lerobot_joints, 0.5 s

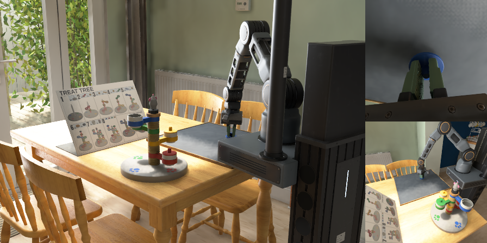R joints 19 43 109 0 28 28, 466 -137 48, 0 1 -100, 73 68 0, 13. Torso joints 508. Base. Camera -903 1136 592, 78 -57 -25, -59 -81 0
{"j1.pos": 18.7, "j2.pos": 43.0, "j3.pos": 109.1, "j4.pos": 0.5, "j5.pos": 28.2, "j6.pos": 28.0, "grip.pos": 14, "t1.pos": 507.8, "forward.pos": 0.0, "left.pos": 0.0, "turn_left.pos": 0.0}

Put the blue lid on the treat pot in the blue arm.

{"j1.pos": 11.7, "j2.pos": 24.6, "j3.pos": 115.9, "j4.pos": 0.4, "j5.pos": 39.7, "j6.pos": 29.0, "grip.pos": 6, "t1.pos": 507.7, "forward.pos": 0.1, "left.pos": 0.1, "turn_left.pos": 0.0}
